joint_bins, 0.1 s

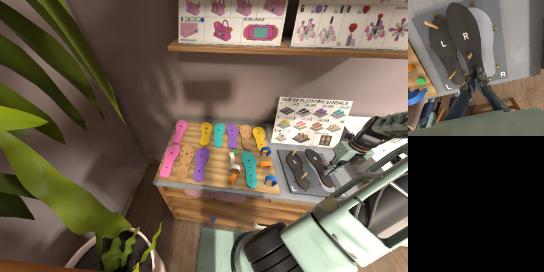R joints 59 46 18 84 -16 53 -36, 419 -417 110, -1 1 -100, 0 -100 -1, 5. Torso joints 376. Base. Camera 0 144 713, 69 8 -72, 12 -99 0

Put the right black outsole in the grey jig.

129 133 127 122 128 129 125 0 128 128 128 128
